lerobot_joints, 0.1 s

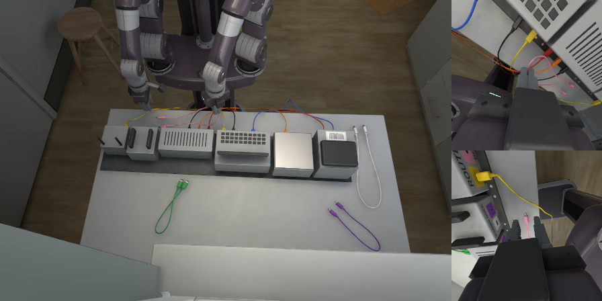R joints 7 -18 27 135 -2 35 83, 257 -218 102, 0 -2 -100, -100 -2 0, 30. L joints -29 -9 25 124 1 39 57, 286 59 116, 2 -3 -100, 49 -87 3, 3. Torso joints 621. Base. Camera 914 141 1139, -41 -3 -91, -4 100 -2
{"right_j1.pos": 7.2, "right_j2.pos": -17.7, "right_j3.pos": 27.2, "right_j4.pos": 135.0, "right_j5.pos": -1.7, "right_j6.pos": 35.1, "right_j7.pos": 82.9, "right_grip.pos": 32, "left_j1.pos": -29.0, "left_j2.pos": -9.2, "left_j3.pos": 25.2, "left_j4.pos": 123.7, "left_j5.pos": 1.4, "left_j6.pos": 38.7, "left_j7.pos": 57.4, "left_grip.pos": 3, "t1.pos": 620.5, "forward.pos": 0.0, "left.pos": 0.0, "turn_left.pos": 0.0}

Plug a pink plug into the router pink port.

{"right_j1.pos": -4.3, "right_j2.pos": -18.4, "right_j3.pos": 29.5, "right_j4.pos": 133.6, "right_j5.pos": 0.0, "right_j6.pos": 35.0, "right_j7.pos": 93.5, "right_grip.pos": 32, "left_j1.pos": -24.5, "left_j2.pos": -3.6, "left_j3.pos": 19.0, "left_j4.pos": 130.3, "left_j5.pos": 0.7, "left_j6.pos": 33.5, "left_j7.pos": 50.4, "left_grip.pos": 0, "t1.pos": 621.3, "forward.pos": 0.0, "left.pos": 0.2, "turn_left.pos": 0.0}
